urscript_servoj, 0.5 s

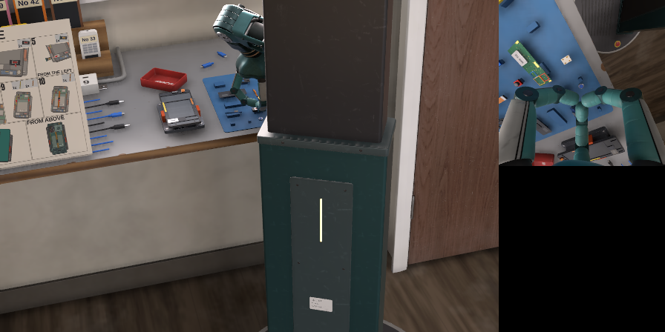R joints -73 -5 103 -39 -105 -84, 214 223 31, -2 1 -100, -86 52 2, 5, tips 0 -14 134, 8 4 133, -8 5 133. Torso joints 821. Base. Camera -1395 -237 979, 80 24 -55, 26 -96 -5
servoj([-1.2742, -0.0909, 1.8048, -0.6778, -1.8350, -1.4666])
rq_move(247)
set_thumb([0.000, -0.014, 0.134])
set_index([0.008, 0.004, 0.133])
set_middle([-0.008, 0.005, 0.133])
set_torso([0.821])
set_base([0.000, 0.000, 0.0000])

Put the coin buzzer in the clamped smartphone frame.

servoj([-1.2863, -0.0958, 1.7925, -0.6988, -1.8128, -1.4755])
rq_move(231)
set_thumb([0.000, -0.016, 0.137])
set_index([0.013, 0.007, 0.136])
set_middle([-0.013, 0.007, 0.136])
set_base([0.000, 0.000, 0.0005])
